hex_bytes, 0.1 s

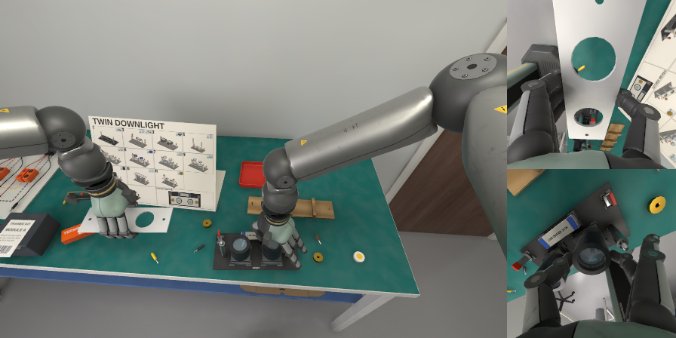R 56 642 298, 0 100 1, 88 0 -47, 51, tips 0 -35 145, 23 84 143, 0 33 146, -23 84 143. L -328 572 324, 0 100 -1, 0 1 100, 48, tips 0 37 144, 23 -29 146, 0 -29 146, -23 -29 146. Base. Head 0 48. Camera 1534, 0 75 67, 100 0 0

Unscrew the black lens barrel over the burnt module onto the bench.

8058027F5800800800B75800800800800800800800800800800800800800800800800800800BD3800800800800800800800800800800800800800800800800800
